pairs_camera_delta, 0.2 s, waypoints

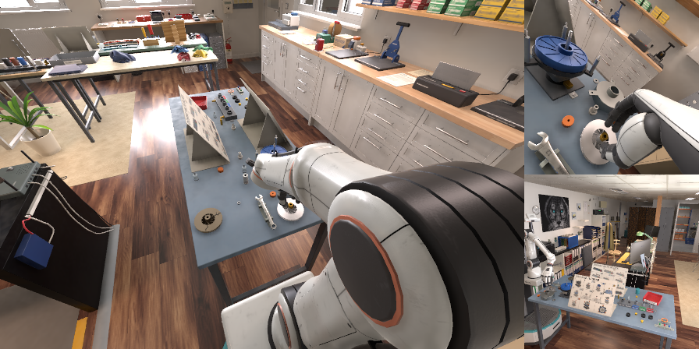R 112 104 784, 0 71 70, 79 -43 44, 34, tips 22 39 177, 34 94 178, 9 94 178, -14 57 93, -30 56 84. Base. Head -22 45. Camera 689, 0 -71 -71

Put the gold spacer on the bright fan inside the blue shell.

position x=+0 y=+12 z=+15 rotation rx=+0.2 ry=+0.0 rz=+0.0 grip=-3 thumb thumb_x=+0 thumb_y=+0 thumb_z=+0 index index_x=+0 index_y=+0 index_z=+0 middle middle_x=+1 middle_y=+1 middle_z=+0 ring ring_x=+0 ring_y=+0 ring_z=+1 little little_x=+0 little_y=+0 little_z=+1
